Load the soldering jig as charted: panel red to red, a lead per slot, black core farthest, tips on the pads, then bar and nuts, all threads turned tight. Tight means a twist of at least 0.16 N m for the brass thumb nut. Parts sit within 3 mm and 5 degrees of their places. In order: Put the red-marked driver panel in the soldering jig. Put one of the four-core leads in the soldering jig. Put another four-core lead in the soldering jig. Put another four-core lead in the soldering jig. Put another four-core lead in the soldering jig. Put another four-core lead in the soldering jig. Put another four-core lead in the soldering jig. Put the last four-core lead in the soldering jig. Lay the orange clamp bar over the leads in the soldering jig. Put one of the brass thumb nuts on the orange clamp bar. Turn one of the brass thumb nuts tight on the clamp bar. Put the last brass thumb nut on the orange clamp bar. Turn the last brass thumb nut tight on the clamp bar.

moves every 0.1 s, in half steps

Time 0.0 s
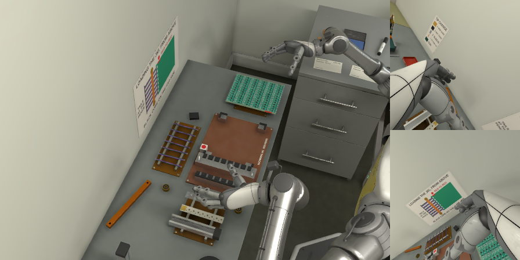C550 R582803578432533434431504573104t509490633i525612635m507613635r489613631e704836583 L519786440446533577577484561104t509510633i525388635m507387635r489387631e547789338

R502498498 L502498498
R502494498 L502496498
R502488498e498490500 L502488498e498492502
R502478500e498480500 L502478498e498480502
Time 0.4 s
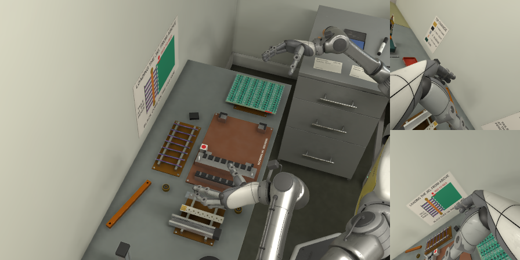C550 R582802578432533434431504573104t509490633i525612635m507613635r489613631e704835583 L519785440446533577577484561104t509510633i525388635m507387635r489387631e547789338

R502466500e498468498 L502468500e498470500
R502458498e498460500 L502458500e498462500
R502448498e496452503 L502448498e498456502
R502444498e495450505 L502444498e498452502
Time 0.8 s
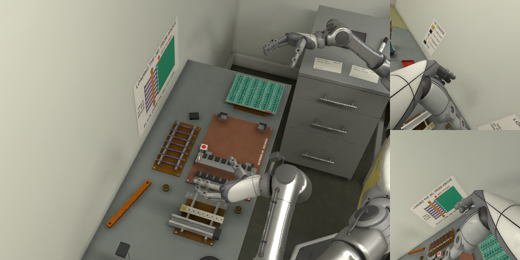C550 R582792578432533434431504573104t509490633i525612635m507613635r489613631e704827584 L519776440446533577577484561104t509510633i525388635m507387635r489387631e547780338

R502446498e495450505 L502448498e498454502
R502456498e498458500 L502456498e498460500
R502454500e498458500 L502454498e498460500
R502456500e498458500 L502456500e498458500
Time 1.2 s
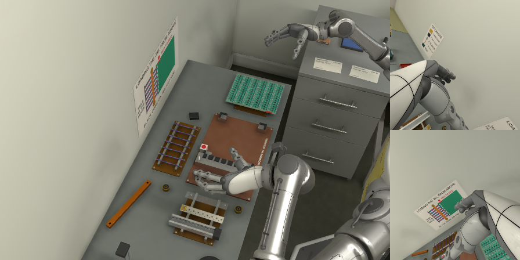C550 R582782578432533434431504573104t509490633i525612635m507613635r489613631e704817584 L519766440446533577577484561104t509510633i525388635m507387635r489387631e547771339

R502456498e496458501 L502456498e498458502
R502458498e498460498 L502458498e500462500
R502454498e498458500 L502456498e500458500
R502458498e498458500 L504458497e498460500
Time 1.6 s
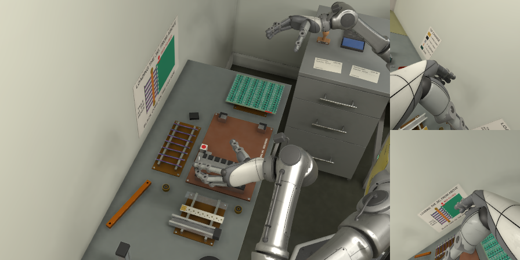C550 R582774578432533434431504573104t509490633i525612635m507613635r489613631e704808584 L519757440446533577577484561104t509510633i525388635m507387635r489387631e547762338

R502456498e498458500 L504456497e498460502
R502454498e498456500 L502456500e498458502
R502452498e496456501 L502454500e498456502
R502456498e498458500 L502456498e500458500
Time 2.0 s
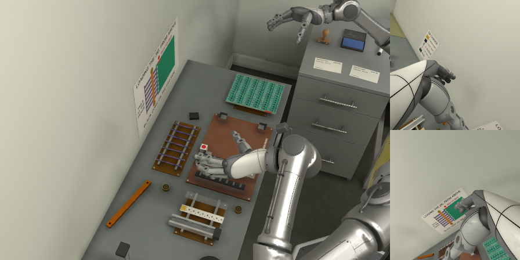C550 R582766578432533434431504573104t509490633i525612635m507613635r489613631e704799584 L519749440446533577577484561104t509510633i525388635m507387635r489387631e546753339

R502456500e498460500 L502456498e500460500
R502456500e498458500 L502456498e498462500
R502454498e496456501 L502454498e498460502
R502454498e498456500 L502454498e500458500
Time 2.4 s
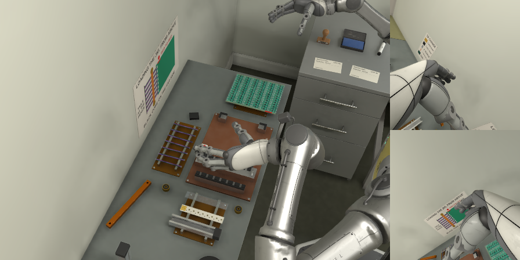C550 R582757578432533434431504573104t509490633i525612635m507613635r489613631e704790584 L519740440446533577577484561104t509510633i525388635m507387635r489387631e546744339

R504454497e498458500 L502456498e500458500
R504458497e498460498 L502460498e500460500
R502466498e499466496 L502466498e500464500
R502478498e499476496 L504476497e500476500
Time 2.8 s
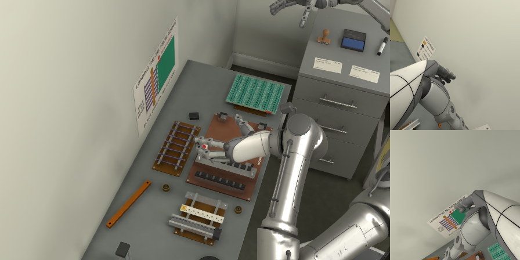C550 R582748578432533434431504573104t509490633i525612635m507613635r489613631e704782583 L519731440446533577577484561104t509510633i525388635m507387635r489387631e547735338

R502490498 Le500490500
hold
hold
R502496500
hold
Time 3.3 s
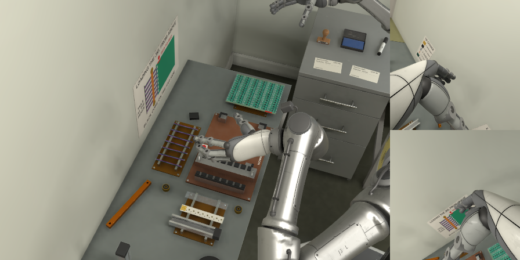C550 R582747578432533434431504573104t509490633i525612635m507613635r489613631e704780583 L519731440446533577577484561104t509510633i525388635m507387635r489387631e547733338

hold
B505496504
B514487513
B526477524
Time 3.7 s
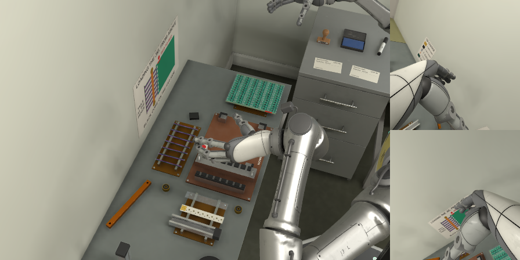C550 R578746579434533433430503571104t509490633i525612635m507613635r489613631e701780587 L518730439444532576576483563104t509510633i525388635m507387635r489387631e547733339

B537469532
B544464537
B546462539
B543464538
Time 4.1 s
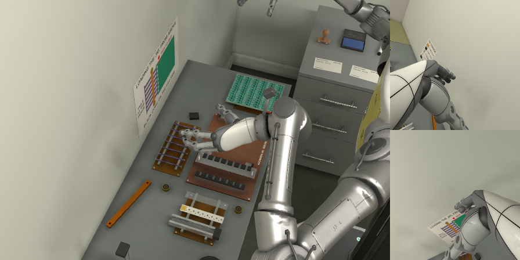C550 R552748592442533426422505563104t509490633i525612635m507613635r489613631e677780609 L508731447436533569569484571104t509510633i525388635m507387635r489387631e549734348

L506496491 B537469534
B528477525
B517486515
hold
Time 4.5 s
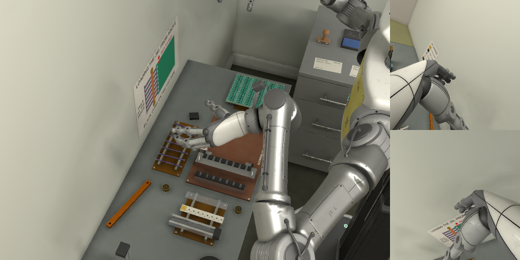C550 R538748596447533422418504558104t509490633i525612635m507613635r489613631e658780624 L503731448432533565564484575104t509510633i525388635m507387635r489387631e551733353

hold
hold
hold
hold
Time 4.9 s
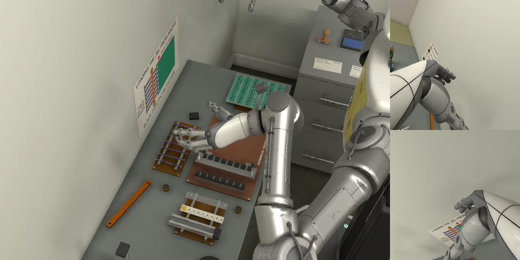C550 R539747595446533422419504558104t509490633i525612635m507613635r489613631e658780624 L504730447432533565564484575104t509510633i525388635m507387635r489387631e551733353

hold
hold
hold
hold
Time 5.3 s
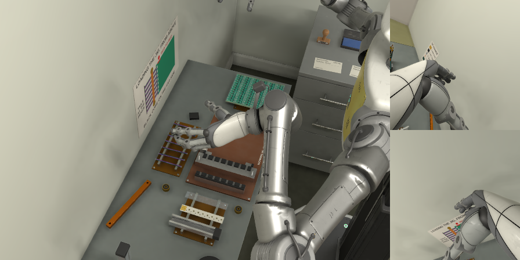C550 R539747596446533422419504558104t509490633i525612635m507613635r489613631e658780624 L503731448432533565564484575104t509510633i525388635m507387635r489387631e550733353

hold
hold
Rr500499500
Rr499481501
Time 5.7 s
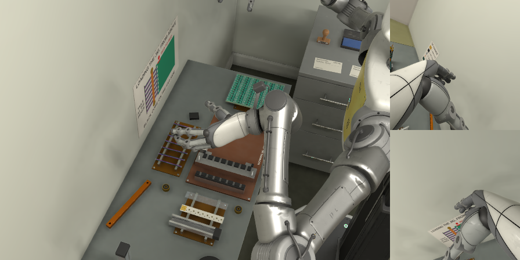C550 R539747596446533422419504558104t509490633i525612635m507613635r489612631e658780624 L503731448432533565564484575104t509510633i525388635m507387635r489387631e550733353

Rr499449488
Ri501500500r500435456
Rr501455447
Rr502484460
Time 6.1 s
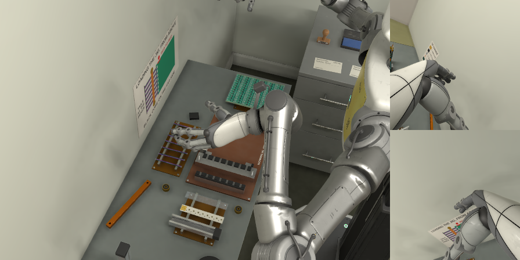C550 R539747596446533422419504558104t509490633i526612635m507613635r488543584e658780624 L503731448432533565564484575104t509510633i525388635m507387635r489387631e550733353

Rr501498484
Rr501499493
Rr500501495
R501502496500498498500
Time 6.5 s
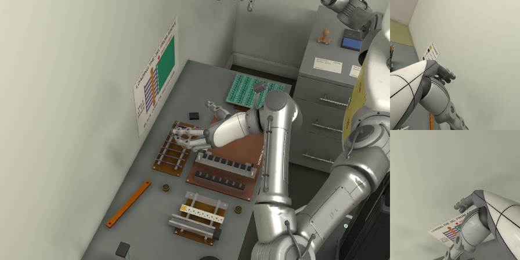C550 R539747596447533422419504558104t509490633i526612635m507613635r489543572e658780624 L503731448432533565564484575104t509510633i525388635m507387635r489387631e550733353

R496512491499496494500
R489528486497492486500e487484509
R484546481494488479500e485472515
R482564479492484471500e481462518
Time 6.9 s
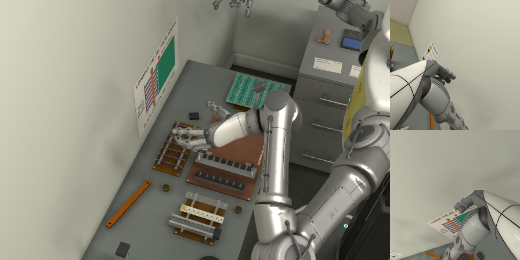C550 R536755592456536418416516552104t509490633i526612635m507613635r489544571e656777626 L503731448432533565564484575104t509510633i525388635m507387635r489387631e550733353

R486578478493484463500e478456521
R491590485492484457500e476448521
R501600496491486453500e480444522
R511604512492490449500e480436522
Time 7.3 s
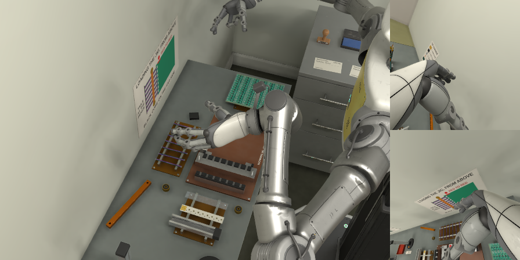C550 R535775590478540411420545540104t509490633i526612635m507613635r489544571e652767630 L503731448432533565564484575104t509510633i525388635m507387635r489387631e550733353

R524604528492494447500e481434520
R535598546492500449500e485434517
R547592562494506450500e495432515
R555580573495510454500e498432513
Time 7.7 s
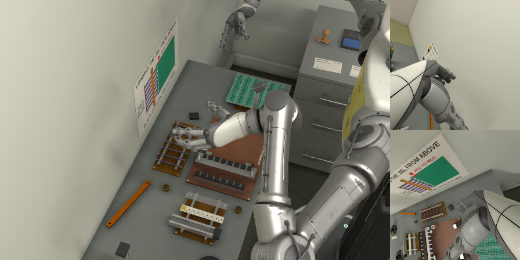C550 R543796601492539408443574537104t509490633i526612635m507613635r489544571e650754634 L503731448432533565564484575104t509510633i525388635m507387635r489387631e550733353

R560564580496512458500e498442509
R561552582497514464500e499448506
R558538576498516470500e505456503
R551526565499516476500e503466504
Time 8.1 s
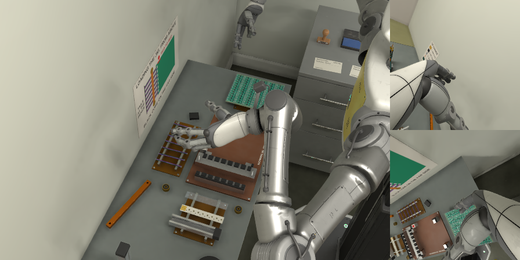C550 R555806617492538408467586538104t509490633i526612635m507613635r489544571e651742635 L503730448432533565564484575104t509510633i525388635m507387635r489387631e550733353

R543516551501512484500e504474501
R529510533502508489500e498484502
R515502515
R506502501
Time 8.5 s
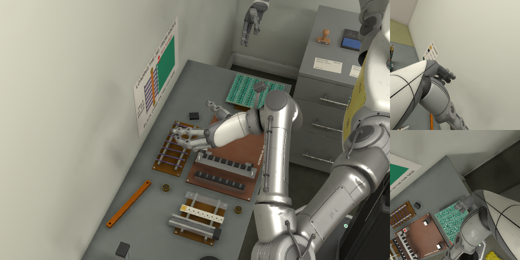C550 R560808624490539408475588540104t509490633i526612635m507613635r489544571e652738636 L503731448432533565564484575104t509510633i525388635m507387635r489387631e550734353

hold
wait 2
R502496498
R504496497
R503494495
